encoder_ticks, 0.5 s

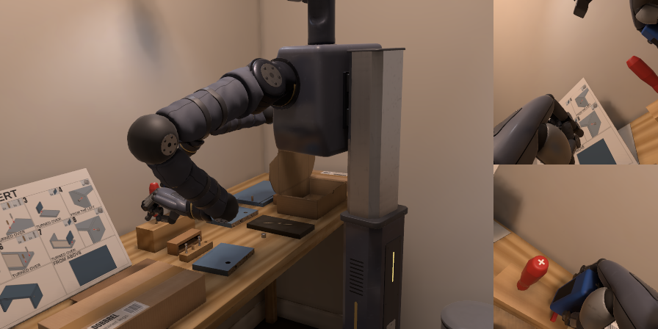R joints 69 -9 -93 82 32 -83 84, 479 194 161, 1 0 -100, 98 19 1, 36, tips 15 21 124, 24 71 125, 5 71 125, -10 40 59, -21 39 53. L joints -31 79 -50 132 -69 -96 124, 303 403 159, 67 37 -65, -62 -21 -76, 0, tips 21 -44 80, 18 -48 125, 6 -44 74, -10 -41 66, -22 -39 60. Torso joints 747. Base. Camera -713 1053 569, 69 -69 -23, -71 -70 -4
2836,1942,993,2984,2412,1102,3007,36,15,21,124,24,71,125,5,71,125,-10,40,59,-21,39,53,1699,2948,1481,3549,1262,951,3460,0,21,-44,80,18,-48,125,6,-44,74,-10,-41,66,-22,-39,60,747,0,0,2048

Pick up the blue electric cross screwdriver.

2903,1941,1058,3034,2473,1030,2975,21,19,61,108,21,49,119,5,50,117,-11,42,56,-21,41,51,1699,2948,1481,3549,1262,950,3460,0,21,-44,80,17,-48,124,6,-44,74,-10,-40,66,-22,-39,60,747,0,0,2048
